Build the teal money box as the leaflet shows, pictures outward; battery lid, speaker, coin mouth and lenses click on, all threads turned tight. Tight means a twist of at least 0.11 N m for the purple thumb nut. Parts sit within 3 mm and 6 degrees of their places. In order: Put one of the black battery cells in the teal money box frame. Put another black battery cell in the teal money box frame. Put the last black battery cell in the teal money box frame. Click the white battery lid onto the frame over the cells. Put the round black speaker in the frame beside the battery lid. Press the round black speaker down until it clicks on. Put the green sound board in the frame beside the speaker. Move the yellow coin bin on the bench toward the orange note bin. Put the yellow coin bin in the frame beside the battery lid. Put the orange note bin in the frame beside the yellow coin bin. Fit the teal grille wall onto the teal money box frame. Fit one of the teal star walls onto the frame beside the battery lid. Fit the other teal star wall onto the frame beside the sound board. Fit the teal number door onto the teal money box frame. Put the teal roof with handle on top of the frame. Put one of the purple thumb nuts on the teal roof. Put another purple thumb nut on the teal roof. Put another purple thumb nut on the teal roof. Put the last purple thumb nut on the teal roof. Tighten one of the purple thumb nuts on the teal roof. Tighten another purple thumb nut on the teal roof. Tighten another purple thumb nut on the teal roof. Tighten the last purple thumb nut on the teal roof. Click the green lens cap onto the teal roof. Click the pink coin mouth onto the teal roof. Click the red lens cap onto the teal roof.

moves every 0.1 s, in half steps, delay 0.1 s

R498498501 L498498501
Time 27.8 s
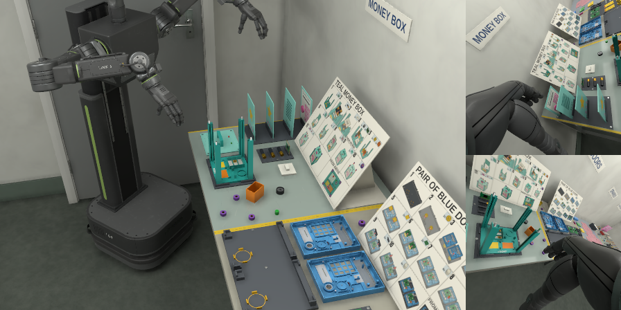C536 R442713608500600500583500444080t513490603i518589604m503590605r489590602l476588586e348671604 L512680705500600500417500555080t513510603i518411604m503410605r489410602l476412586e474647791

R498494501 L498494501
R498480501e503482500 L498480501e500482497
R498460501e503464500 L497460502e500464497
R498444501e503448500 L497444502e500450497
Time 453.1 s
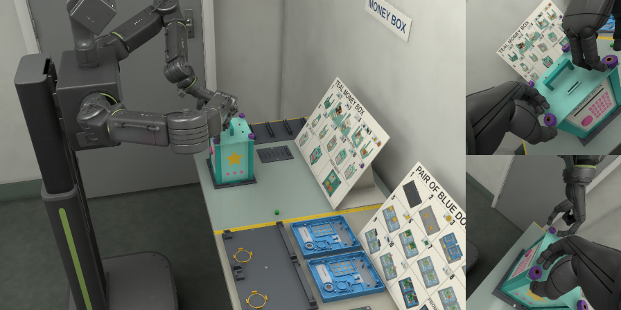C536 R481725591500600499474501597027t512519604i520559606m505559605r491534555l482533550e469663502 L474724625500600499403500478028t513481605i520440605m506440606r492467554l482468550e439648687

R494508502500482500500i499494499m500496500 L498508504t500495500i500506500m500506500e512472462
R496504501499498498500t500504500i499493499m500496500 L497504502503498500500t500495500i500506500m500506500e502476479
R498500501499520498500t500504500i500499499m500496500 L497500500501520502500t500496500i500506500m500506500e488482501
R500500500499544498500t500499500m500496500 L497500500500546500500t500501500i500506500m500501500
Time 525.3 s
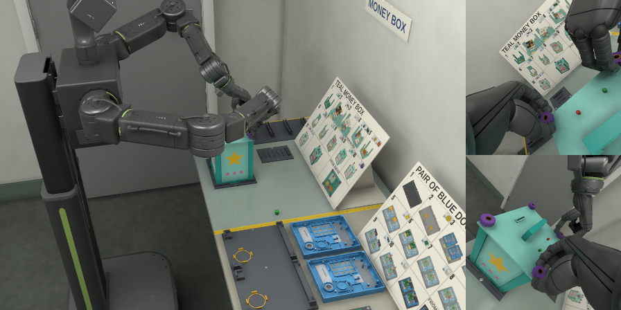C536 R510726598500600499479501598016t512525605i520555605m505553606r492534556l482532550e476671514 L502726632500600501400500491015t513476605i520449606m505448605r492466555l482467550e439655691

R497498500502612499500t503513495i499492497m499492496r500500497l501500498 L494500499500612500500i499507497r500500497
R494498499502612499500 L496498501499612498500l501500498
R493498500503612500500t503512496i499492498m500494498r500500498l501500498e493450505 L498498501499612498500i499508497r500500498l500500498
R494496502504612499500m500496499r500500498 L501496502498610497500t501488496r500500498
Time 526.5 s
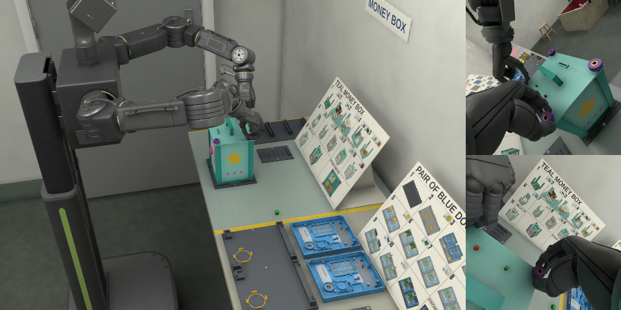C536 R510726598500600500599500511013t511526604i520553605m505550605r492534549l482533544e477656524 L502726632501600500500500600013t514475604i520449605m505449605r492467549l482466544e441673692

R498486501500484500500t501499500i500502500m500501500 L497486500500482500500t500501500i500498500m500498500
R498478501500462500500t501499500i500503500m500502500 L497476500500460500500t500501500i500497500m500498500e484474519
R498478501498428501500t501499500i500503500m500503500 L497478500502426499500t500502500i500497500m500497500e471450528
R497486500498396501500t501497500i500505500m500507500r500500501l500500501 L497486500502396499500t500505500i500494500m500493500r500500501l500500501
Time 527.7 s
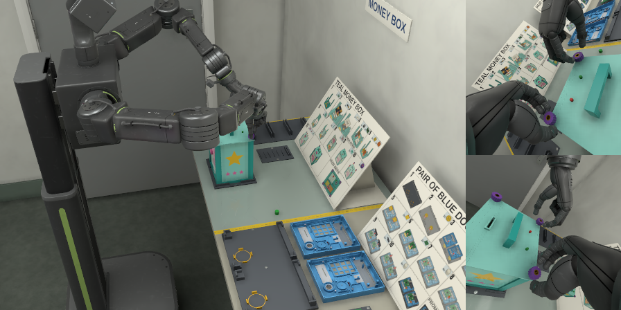C536 R510723598500600498498502600027t512520604i520559605m505559605r492533554l482533547e476669514 L502723632499600500401499511028t513481605i520441605m506440605r492467554l482467548e438654692

R494516502504422502500t500503500i500497500m500497500l500500503 L500516500500424497500t500495500i500503500m500504500e541494444
R494516502503454500500t500504500i500496500m500496500 L498514501502454499500t500494500i500504500m500505500r500500501
R496510501i500496500m500496500 L497510500i500504500m500505500
R497504500499496498500t500503500i500496500m500496500 L497504500500494500500t500495500i500504500m500505500
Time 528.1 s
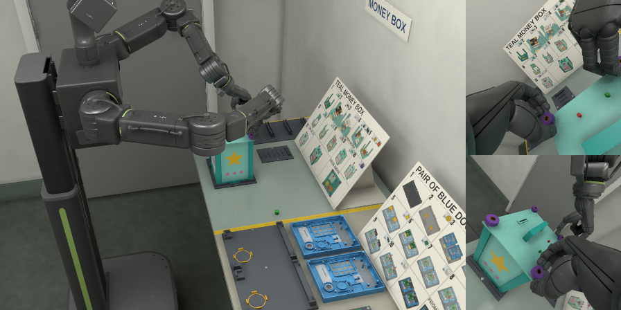C536 R510725598500600501456499590022t512522604i520557605m505556605r492533555l482533550e478674520 L502725632500600500405500469020t513477605i520444605m506444605r491466555l482467550e443653685

R497500500499514498500t500503500i500496500m500496500 L498500501500512500500t500495500i500504500m500505500
R497500500499540498500i500496500m500496500 L498500501500540500500t500499500i500504500m500501500
R497500500500568500500t500503500i500501500m500495500 L498500501500566500500t500500499i500505500
R499500498500592500500t500503500i500501500m500501500e481462452 L497500500500590500500i499505500e464504547
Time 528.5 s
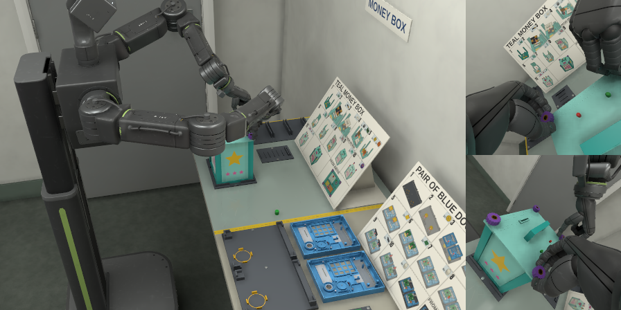C536 R510726598500600500467500594016t512525604i520554606m505553605r492533555l482533550e477672516 L502726632500600500402500480016t513475605i520448605m506446606r492466556l482467550e441654689

R499498498500606500500i499497499m500498499 L496500501500604500500t500492498i499501499m500504499
R497498500502612499500t502508498i499493499m500496498r499501499l501500498 L496498501500612500500t500486497i499503498m499507498r500500498l501500498
R496496501502612499500t502512496i499490498m500492497r500500497 L496498501499612498500t501482495i499506497m499509497
R496498501503612500500t502512496i499490497e493446507 L500496500498610497500i499508497r500500497e488542525
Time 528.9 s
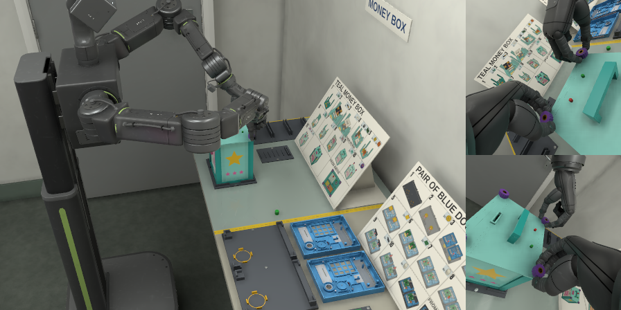C536 R510726598501600498526502597014t512526604i520554606m505551605r492534554l482533550e474661511 L502726632499600502407498538013t514473604i520447605m505446606r492466555l482467549e435654695

R496498501503612500500t502514496i498489497m500494498r500500498l501500498 L503496500498610497500t500486495m500510496l501500498
R497496502503616498500t503514496i498490497r500500498 L503496500496612498500r500500498
R500496503503618498500t504514496r500500498l500500498 L500496500497614500500r500500498l500500498
R500496503502610496500t505514496r500500498l500500498e518494558 L499496498496608501500
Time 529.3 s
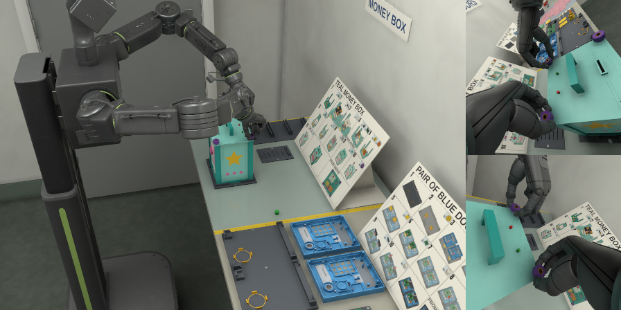C536 R510726597499600499579502562012t510527604i520553606m505550605r492534552l483533547e475658515 L502726632500600502447498585012t515473604i521448605m505447605r492466552l483467547e436666697

R500496503502596496500e517486566 L499496498496596501500t498485495m500508497r500500498l500500498
R498496501500570497500t506515495i498492497r500500498l500500498 L498496497496570501500
R498496501499546498500 L496496498497544500500t497485495r500500498l500499498
L496496498499522498500
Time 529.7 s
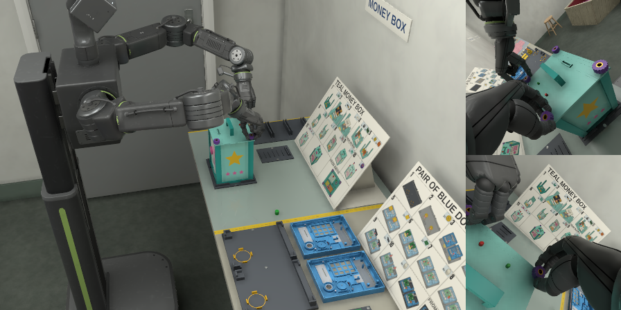C536 R510726598500600500599500516012t510526604i520552605m505550605r492533549l482533545e477656523 L502726632500600501495499600012t515473605i521448605m505448605r492467550l482467545e441673693

Rt507515495r499501499l500501499
Lr500499498l500499499
hold
hold
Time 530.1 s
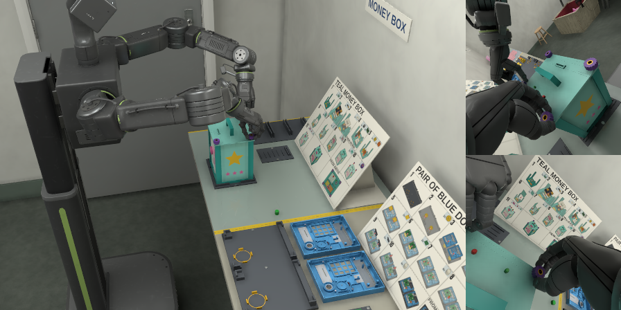C536 R510726598500600500600500509012t511526604i520552605m505550605r491534548l482534544e477656524 L502726632501600500502500600013t513473605i520449605m505448606r492466548l482466544e441673692

R498496501500498500500t503508498i499496499m500498499 L498496497500498500500t499492498i499503499m500504498r500500501
R498494501500492500500t499500500i500499500m500500501 L498496497500492500500t501500500i500499500m500501500
R498486501500480500500t500499500i500501500m500501500 L499486498500480500500t500501500m500499500l500501501
R498476501500462500500t500499500i500502500m500502500 L497476500500460500500t500501500i500498500m500498500
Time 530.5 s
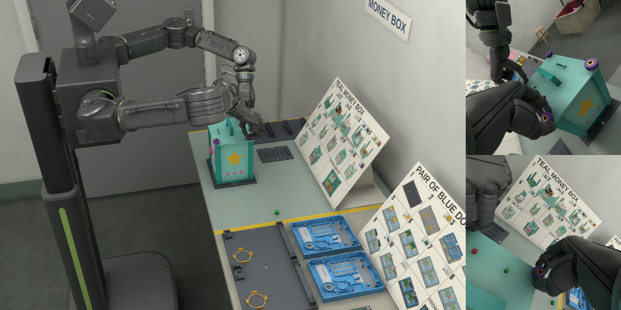C536 R510726598501600500599499511014t510524604i520553606m505550606r491534548l482534544e477655523 L502726632501600500499500600015t514475605i520448605m505447606r492466549l482465543e441673693

R498478501500428500500t501499500i500503500m500502499e484494450 L497478500500428500500t499501500i500498500m500497500e469458529
R497486500498396501500t501498500i500503500m500503500e481500438 L496486498500398500500t500502500i500497500m500497500e463436531
R496494498500380503500t501495500i500505500m500507500r500500502l500499502e480504441 L496494498500382500500t499506500i500494501m500494500r500500502l500500501e467416518
R499496496501378502500t501496500m500507500r500498503l500499503 L496496498497380500500t499505499i500495500
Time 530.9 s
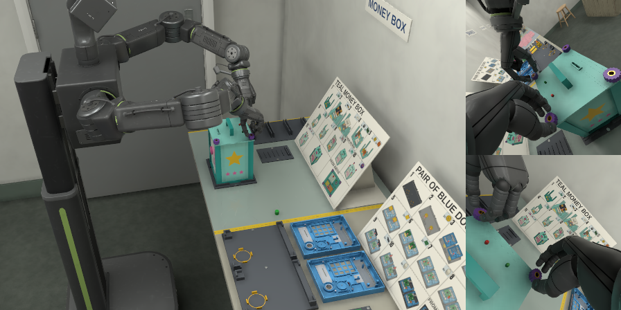C536 R510723598500600499586501552019t511522605i520556605m505553605r491534548l482534544e474655515 L502723632501600502457498590019t514477605i520445605m505444606r492466549l482466544e435663698

R502498496504380499500t502497500r500499505 L495498496497384500500r500499504l501501504e492424486
R504496499504382499500e506570477 L495498496497386500500m500499500r500500503
R503496500504380499500t501500500l501500501 L498496497496382498500r500500503
R500498500503374500500r500500502l501500501 L502496499498374497500
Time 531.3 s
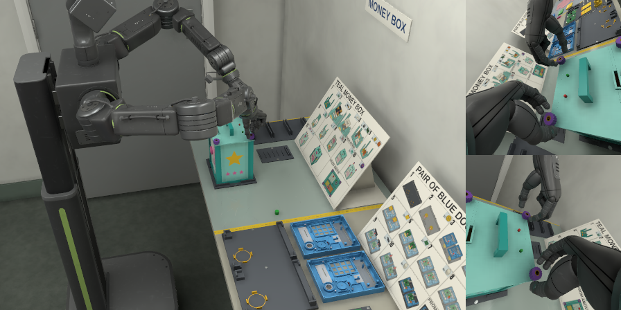C536 R510723598500600498533502594028t512519605i520559606m505559605r491533553l482533547e474663510 L501723632499600502411498545028t513481604i520441605m505440606r492466553l482467548e435653695

R497502500504374499500l500500501 L503498500499376496500r500500502l500500501e544494445
R495510503506394501500l500500501 L503508500499396496500l500500501
R495516503506422501500t500505500i500495500m500497500r500501501l500500502e519532552 L500516500499424496500t500497500i499503500m500505499l500500502
R496516501503454500500i500494500m500496500r500501501e514514537 L497516500500454497500t500496500m500506499l500500501
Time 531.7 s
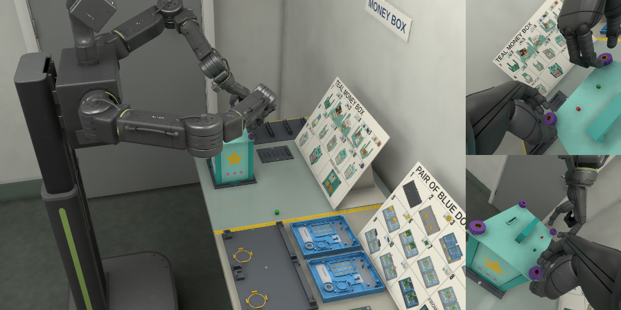C536 R510724598500600499468500595028t512519605i520559606m505559605r491533554l482533548e477674518 L502724632500600500402500481028t513481604i520441605m505440606r492466555l482467549e441652687

Rt500505500i500494500m500496500 Li500504501
R497504500499496498500t500505500i500494500m500495500 L496504501502496499500t500497500i500503500m500505500
R497500500499514498500t500504500i500499500m500496500 L498500501501514502500t500497500i500504500
R497500500499540498500t500505500m500495500 L498500501501540502500t500497500i500506500m500499500
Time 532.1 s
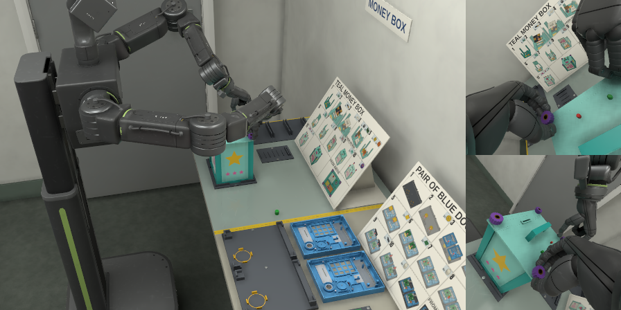C536 R510726598500600500456500590017t512525605i520553606m505554605r492534555l482533550e478674519 L502726632501600500405501469019t513477604i520445605m505446605r492466555l482467550e443653686

R497500500500566500500t500500499m500495500e486476459 L497500500500564500500t500497500i500505500e474504536
R497500500500592500500t500502499i500496499m500499500 L497500500500588500500t500499500i500499500
R497498500500606500500t501508497i499493498m500497498r500500499 L496498501500604500500t500496499i499502499m500504499
R497498500502612499500t502514496i499491497m500495497r500500497l500500498 L496498501500612500500t500491498i499505498m500507499r500500498l500500498e468498535
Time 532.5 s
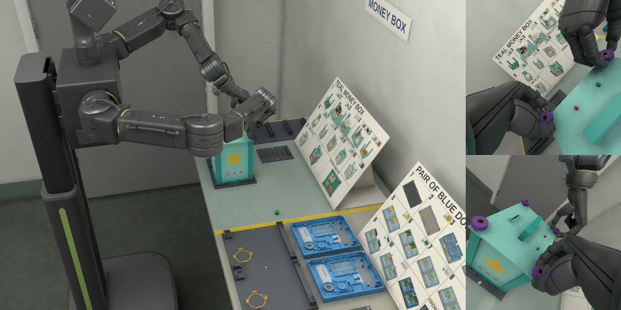C536 R510726598500600499494501600015t512525604i520554606m505552606r492534555l482533550e475668512 L502726632500600501400500506017t513475604i520446606m505445605r492466555l482467550e438654692

R497498500502612499500t502516495i498490497m500493496l501500498 L498498501499612498500t501487496i499508497m500509497l501500498
R497498500503610500500m500494497e493444507 L500496500499610498500r500500497e487540526
R496498501503610500500r500500498l501501498 L503496500498608497500i499508497m500509496l501499498
R498496501503612498500t503514496r500500498 L501496502496610498500t500488496i499507498m500509497r500500498
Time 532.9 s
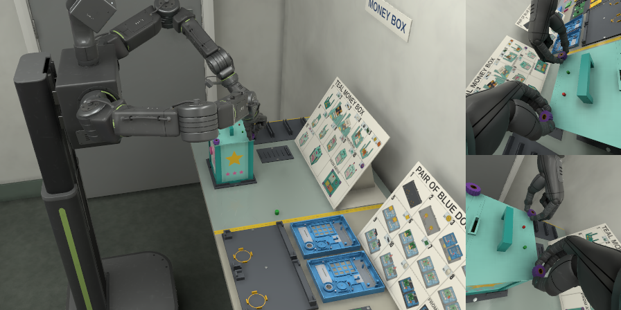C536 R510726598499600498554502584012t512527604i521553606m505552604r492534553l483533548e473657512 L502726632499600502423498564013t514473604i520448605m505447605r492466553l483467548e435658697

R498496501502614496500r500500498l500500498 L500496500496612498500m500508498r500500498l500500498
R501496502502610496500 L499496498496608501500r500500498l500500498
R501496502502598496500t504515495r500500498l500500498e517488566 L499496498496596501500
R500496500502574499500 L498496497496572501500t498487496r500500498l500500498
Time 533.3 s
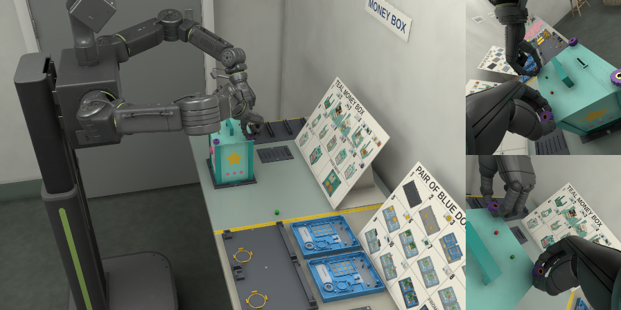C536 R510726598499600500593501536013t511526604i520552606m505551604r492534551l482533546e476657520 L502726632501600502475498597013t515473604i520448605m505447605r492466551l482467546e439671695

R500496500499548498500t503513496i499493498m500496498 L496496498497546500500t498490497i499505499m500506498
R498498501500522500500t501505499i500498499m500498499l500500501 L496496498t499496499i500502500m500502499r500500499l501500500
R497496500500504500500t500499500i500501500m500501500r500500501 L496496498500504500500t501500500i500499500m500499500r500500501l500500501
R497488500500484500500i500502500m500502500 L498486497500484500500t501501500i500498500m500499500
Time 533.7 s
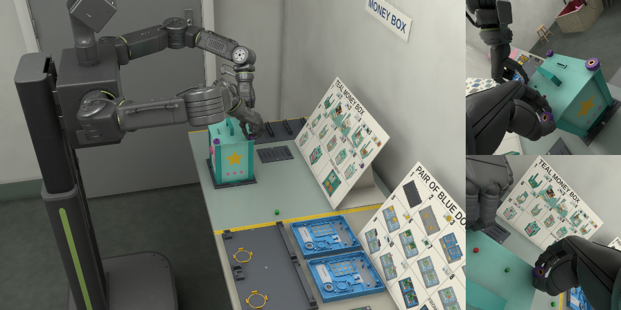C536 R510726598500600500599500510014t511525605i521552605m505552604r492534549l482534545e477655524 L502726632501600500500500600014t514474604i521448605m505447606r492466549l483467544e441674693

R500478500500466500500t501499500i500503500m500502500 L499476498500464500500t500501500i500497500m500498500e486470515
R499478498500430500500t501499500i500503500m500503500e484492453 L497478500500430500500t500501500i500497500m500497500
R497484500500398500500t501496499i500506500m500505500r500500501e480496436 L497486500500400500500t500504500i500495500m500494500r500500501l500500501
R496492498500380500500t501495499m500505500r500500502l500500501 L496494498500382500500t499504500i500495500r500500502
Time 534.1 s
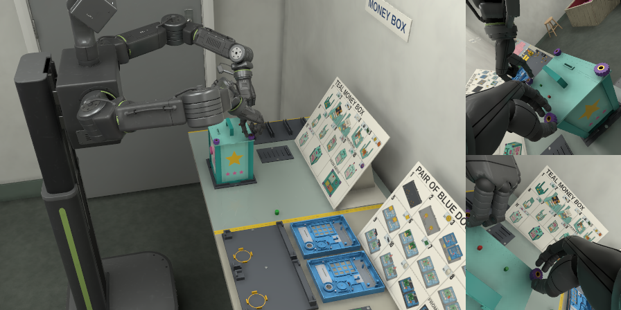C536 R510723598500600500594500535019t511523605i521555605m505554604r492534550l482534546e474654517 L502723632501600501475499597018t515476604i521445605m505444606r492466550l482467545e437667697

R498498497500378500500t501496500i499504500m500504501l500500502 L496496498497380500500t498504500l500500501e477412502
R500498497502380499500r500500502l500500502 L495496496497384500500i499498500l500500501e491426487
R504496499503382498500r500500502l500500502e506568477 L495498496497386500500r500500502l500500501
R504496502504382499500 L498496497496384498500l500500501
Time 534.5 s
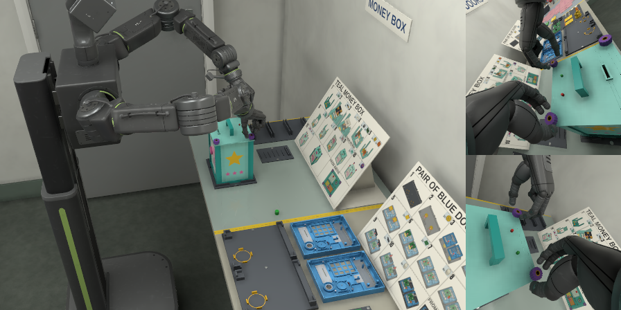C536 R509723598500600498550502587028t512518604i520560605m505559605r492534553l482533547e473658511 L502723632499600502420498560027t513480605i520441605m505440606r492466552l482467547e434654696

R500498500504374502500r500500502l500500501 L502496499498376497500l500500501
R497500500504372502500l500500501 L502498499499374496500r499500502l500500503
R496508501506392501500r500500502l501499502 L502508499499392496500e546500444
R497516502506420501500t500504500i500496500m500496500e519534552 L500516500500420497500t500497500i500503500m500505499
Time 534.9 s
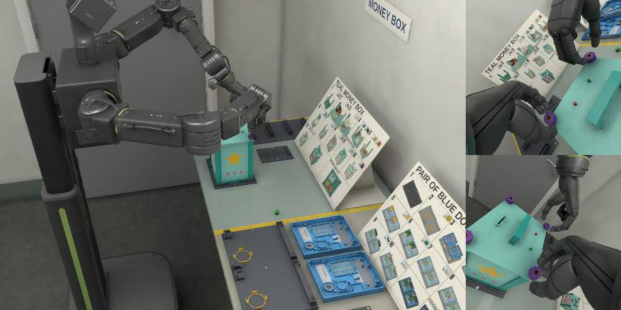C536 R510723598500600498482502598028t512518605i520560605m505559605r492534555l482533549e477672516 L502723632499600500400499495027t513480605i520441605m505440606r492466554l482467549e440652689

R496516501503452500500t500506500i500495500m500495500e512516538 L498516501500452497500t500495500i500505500m500506499r500500501
R496510501502474499500i500495500m500495500e509506523 L497510500502476499500
R496504501499494498500t500505500i500495500m500494500e502500510 L497504500502494499500t500495500i500505500m500505500
R496500501499512498500t500504500i500494500m500494500e498498494 L497500500500510500500t500496500i500505500m500504500
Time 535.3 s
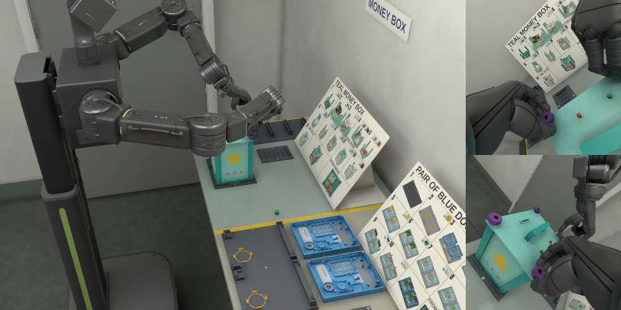C536 R510726598500600500455499589019t513524605i520555605m505554605r492533556l482532550e478674520 L502726632501600500405501468018t513476605i520445605m505445605r491466556l482467550e443652685

R498500501499538498500t500505500i500494500m500499500 L497500500500536500500t499496500i500505500m500499500
R499500498500564500500t500504499i500498499m500498499e486480459 L497500500500564500500t500498499i500501499m500501499
R499500498500590500500t501510497i499496498m500496497r500500498l500500498 L497500500500588500500t500492497i499503498m500504498r500500498l501500499
R499500498500606500500t502515495i499494497m500493497 L496498501500604500500t501487495i499506497m500508497l501500498
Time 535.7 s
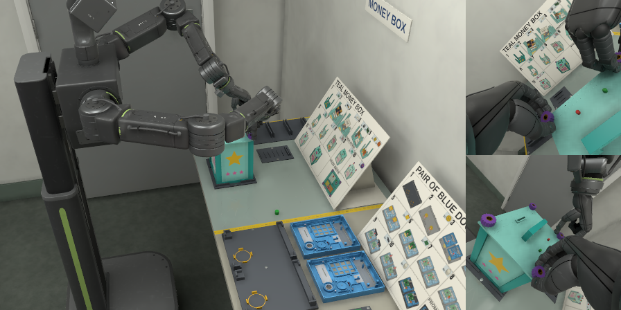C536 R510726598500600499477501597015t512525605i520553606m505553606r492533556l482532550e476670514 L502726632500600500400500490015t513474605i520447606m505446605r492466556l482467550e440653690

R497500500502612499500i498492497r500500497l501500498e481420477 L496498501500610500500t501486496i499508498r500500497e468498535
R497498500502612499500m499493497l501500498 L498498501500612500500l501500498
R496498501503610500500r500500498e491440509 L500496500499608498500t501488496m500508497r500500498l500500498e488536525
R497498500503608500500r500500498l500500498 L503498500499606498500r500500498
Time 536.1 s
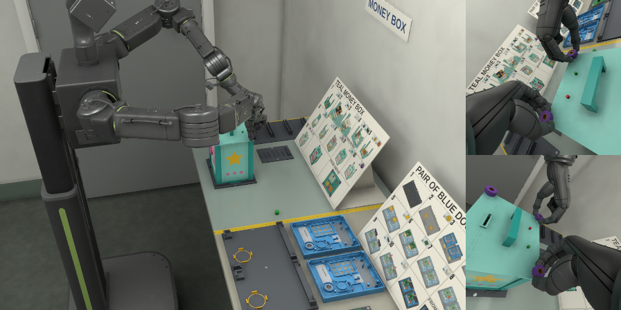C536 R510726598500600498540502592013t512526604i520553605m505551605r492533553l483533548e473658512 L502726632499600502414498551013t513472604i520447605m505446605r492466553l483467548e435654695

R498498501503612498500r500500498l500500498 L500498500499608498500r500500498l500500498
R500496500503616498500 L500498500499614498500
R500496500502612496500t503513496r500500498l500500498 L499498498496610498500m500506498r500500498l500499498
R501496502500600497500e517490563 L499498498496600501500
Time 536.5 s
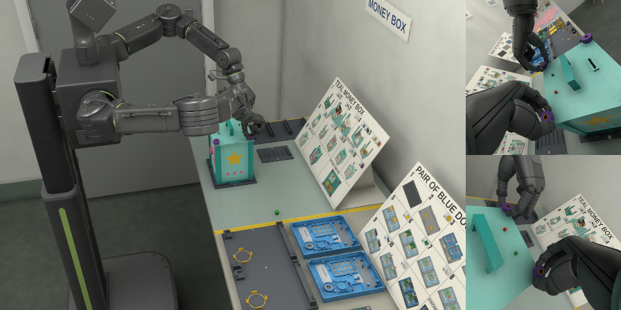C536 R509726598499600499586501550013t512527604i520553605m505552605r492533551l483533546e475657517 L502726632500600502459498591013t514473604i520448605m505448605r492466551l482467546e437668696

R500496500500576497500e512484560 L496496498497576500500
R500496500500550497500t502514495i499493498m500495498r500501498l500501499 L496496498497550500500r500499498l500499498
Lt499489496i499506498m500505498
R500498500500512500500 L496498498500510500500t499491498i499504499m500504499
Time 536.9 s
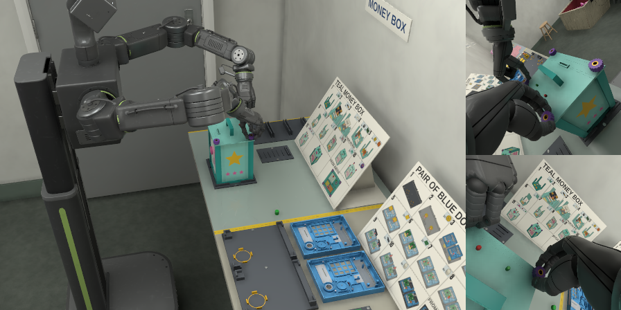C536 R510726598500600500599500512013t512525604i520552605m505551605r492534549l482533544e477655524 L502726632500600500499500600013t514474604i520448605m505448605r492466549l482465544e441673692

Lr500499499
hold
Rt504515495i499495498r499501499l500501499 Lt500490497
hold
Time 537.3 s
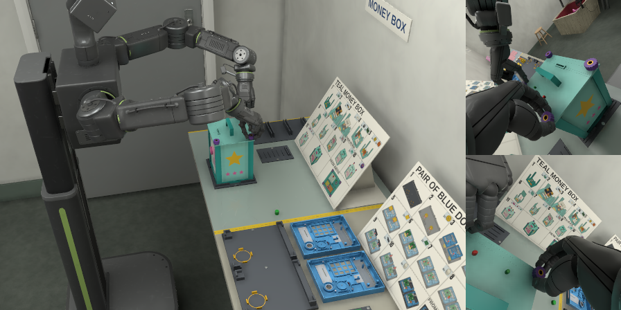C536 R510726598500600500600500509013t511525604i520551605m505551605r492534548l482534544e477655525 L502726632500600500502500600014t513474605i520448605m506447605r492465547l482465543e441673692

Rt502509497i499497499m500497499 Lt500494498i500502499m500502499
R499498498500496500500t500502500i500499500m500499500r501499501l500499501 L499498498500496500500t500499500i500501500m500501500
R499494498500488500500t500499500i500501500m500501500r501499501l500499501 L499494498500490500500t500501500i500499500m500499500
R499482498500474500500t500499500i500502500m500502500 L497484500502474499500t500501500i500498500m500498500
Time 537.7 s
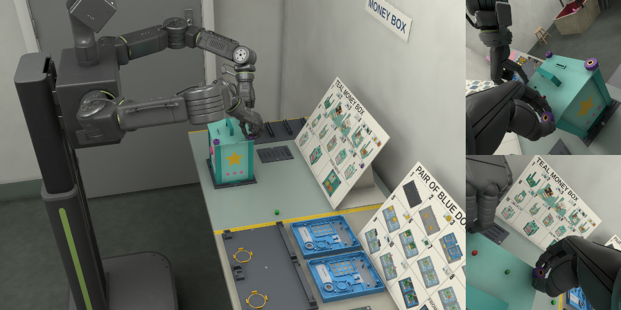C536 R510726598501600500600499510015t511524604i520552605m505551605r492534548l482534543e477655524 L502726632500600500501500600015t513475605i520448605m506447606r492465547l482465543e441673692

R499476498500452500500t500499500i500502500m500503500e488490465 L497478500502452499500t500502500i500498500m500497500e478468525
R497480500498418501500t500498500i500503500m500503500e484494445 L497480500502418499500t500502500i500497500m500497500e466448531
R496490498498390501500t501496500i500505500m500506500r500500502l500500501e481500438 L497488500500392500500t500505500i500494500m500495500r500500501l500501502e463430528
R498496497501380502500i500505500 L496494498497382500500i500495500r500501503l500501503e469416515
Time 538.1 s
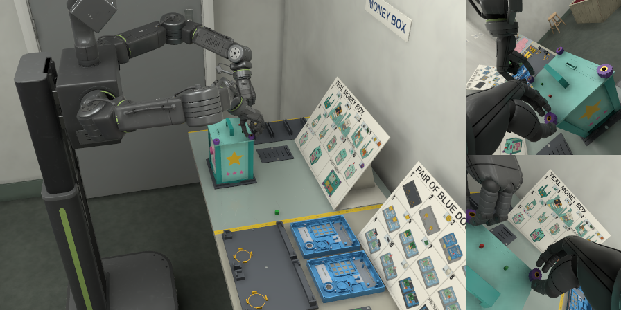C536 R510723598500600499591501541020t511522605i520555605m505554605r492534548l482534544e474654517 L502723632500600502469498595020t513477605i520445605m506444606r492465547l482465543e437665697

R500496497503382500500t501498500m500504500r499500504l501499504 L496496498496384498500l501502503
R503496500504384499500 L495498496496388498500r500501505l501501504e496428481
R504496502503384498500m501501500r500499503e509578481 L495498496497388500500l500500503
R501498502504380499500r500500502 L498498497496382498500t499500500r500500504l500500503
